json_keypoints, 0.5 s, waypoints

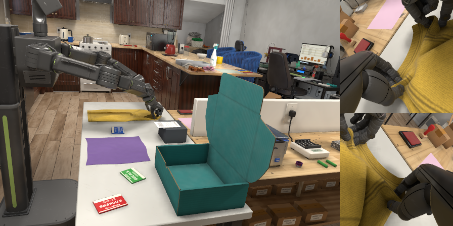R 654 -58 793, -1 0 -100, 93 36 0, 0, tips 13 33 103, 15 45 103, 5 37 54, -8 35 48, -18 34 43. L 647 73 793, -3 1 -100, -93 35 3, 1, tips 14 -37 101, 17 -51 105, 3 -50 104, -10 -48 102, -23 -50 92. Base. Camera 296 -1446 1302, 29 90 -31, 96 -27 9
{"right": {"points": [654.4, -58.6, 913.3, 644.4, -62.0, 793.4, 663.1, -54.7, 793.3], "thumb": [13.0, 33.1, 102.6], "index": [14.8, 45.0, 103.3], "middle": [5.5, 37.1, 53.6], "ring": [-8.1, 34.6, 47.9], "little": [-18.1, 34.3, 43.2]}, "left": {"points": [650.3, 71.9, 913.1, 637.5, 76.4, 793.4, 656.8, 69.1, 792.8], "thumb": [13.9, -37.4, 101.2], "index": [17.0, -51.2, 104.5], "middle": [3.2, -50.1, 104.5], "ring": [-10.5, -48.2, 102.4], "little": [-23.2, -49.8, 92.1]}, "base": [0.0, 0.0, 0.000]}

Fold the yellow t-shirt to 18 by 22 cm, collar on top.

{"right": {"points": [651.7, -58.9, 911.6, 641.5, -62.5, 791.7, 660.1, -55.2, 791.5], "thumb": [14.8, 51.4, 94.6], "index": [17.3, 27.3, 95.0], "middle": [5.4, 37.0, 53.6], "ring": [-9.1, 36.2, 46.3], "little": [-17.9, 34.8, 42.6]}, "left": {"points": [647.3, 72.3, 911.2, 634.4, 76.9, 791.6, 653.1, 69.8, 791.0], "thumb": [14.8, -50.8, 95.2], "index": [16.8, -38.7, 100.7], "middle": [3.9, -43.8, 102.7], "ring": [-10.5, -45.9, 102.4], "little": [-23.2, -47.4, 92.1]}, "base": [-0.1, 0.0, 0.000]}
